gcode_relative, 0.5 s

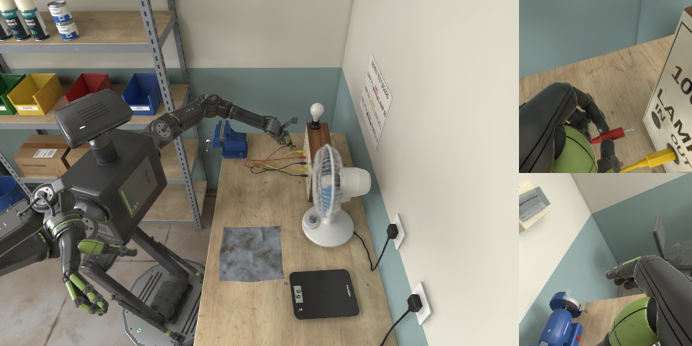R 344 -357 1375, 89 10 -45, 13 -99 5, 96, tips 15 -12 123, 21 106 124, 4 106 125, -13 107 122, -28 104 102. L 454 663 902, 48 -1 -88, 32 -93 19, 1, tips 18 -34 106, 19 -56 108, 6 -45 63, -10 -43 56, -22 -42 51. Base. Camera 720 -561 1977, -24 66 -71, 95 32 -2

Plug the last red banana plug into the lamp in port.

T2 G91 G1 X-0.4 Y-1.0 Z0.5 A0.0 B0.0 C0.0 S0.0
T2 M100 (middle) 0.0 -0.1 1.0
T2 M100 (little) 0.6 1.1 0.8
